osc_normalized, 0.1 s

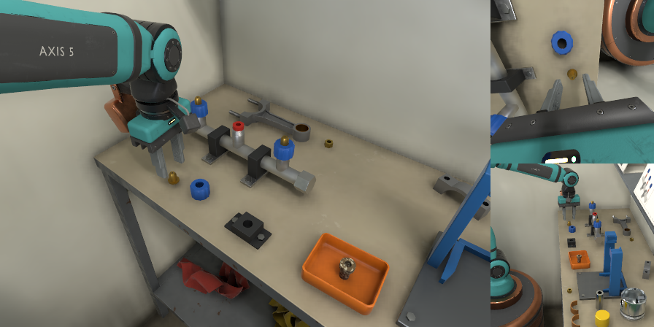R 484 69 51, 0 0 -100, -100 2 0, 40. Camera 135 -295 478, 65 37 -66, 49 -87 -1

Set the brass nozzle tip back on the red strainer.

[0.000, 0.005, -0.056, 0.000, 0.000, 0.000, 0.28]
